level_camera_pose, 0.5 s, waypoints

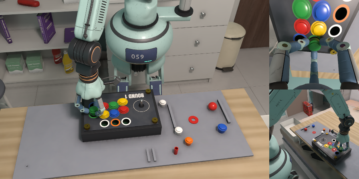R -142 714 629, 0 100 0, -28 0 -96, 29, tips 0 -22 146, 19 12 146, -19 11 146. Base. Camera 1583, 0 70 71, 100 -1 0
R465679407500600500472500404029t500500500i500500500m500500500 B500500500

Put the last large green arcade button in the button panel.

R465681407500600500472500404014t500506498i493496497m508495497
